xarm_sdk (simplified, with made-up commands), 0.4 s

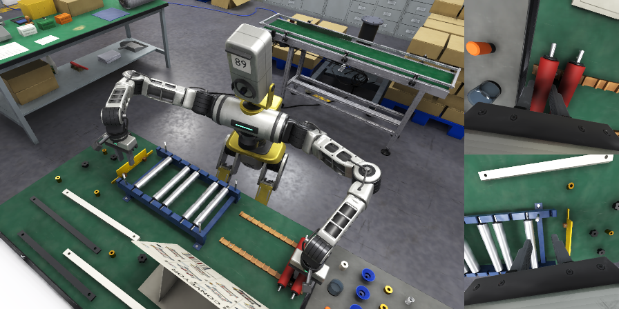R 416 -354 187, 0 0 -100, 0 -100 0, 39. L 484 389 31, 0 0 -100, -15 -99 0, 29. Base. Camera 948 293 997, -65 -26 -71, -42 91 5
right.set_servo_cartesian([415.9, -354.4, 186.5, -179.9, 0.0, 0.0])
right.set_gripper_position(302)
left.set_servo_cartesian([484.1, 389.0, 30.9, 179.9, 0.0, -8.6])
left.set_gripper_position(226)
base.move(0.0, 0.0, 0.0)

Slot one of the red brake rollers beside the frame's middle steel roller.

right.set_servo_cartesian([415.6, -354.8, 186.6, -179.9, 0.0, 0.0])
left.set_servo_cartesian([481.9, 315.7, 97.2, 180.0, -0.1, -8.6])
left.set_gripper_position(1)
base.move(-0.2, 0.0, 0.0)
